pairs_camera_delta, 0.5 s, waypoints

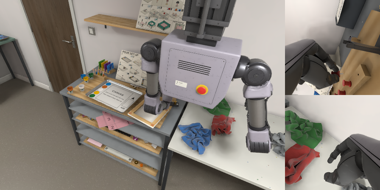R 689 77 1175, -6 83 55, 44 -48 76, 11, tips 15 28 125, 22 65 126, 5 43 74, -11 40 66, -27 38 59. L 148 -8 1559, -51 27 82, -42 75 -51, 0, tips 14 -35 125, 21 -54 126, 5 -44 66, -12 -42 59, -28 -39 53. Base. Camera 1019, 2 -79 -61

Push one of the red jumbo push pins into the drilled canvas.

R: position x=+0 y=+0 z=+0 grip=+1 thumb thumb_x=+0 thumb_y=+0 thumb_z=+0 index index_x=+0 index_y=+0 index_z=+0 middle middle_x=+0 middle_y=+0 middle_z=-1 ring ring_x=+0 ring_y=-1 ring_z=-1 little little_x=+0 little_y=+0 little_z=+0 | L: position x=+6 y=+13 z=+2 rotation rx=-1.1 ry=+2.0 rz=+7.1 grip=+1 thumb thumb_x=+2 thumb_y=-8 thumb_z=-2 index index_x=-1 index_y=+8 index_z=-2 middle middle_x=+0 middle_y=+0 middle_z=+0 ring ring_x=+0 ring_y=+0 ring_z=-1 little little_x=+0 little_y=+0 little_z=+0 | base forward=+0 left=+1 turn_left=+0.0
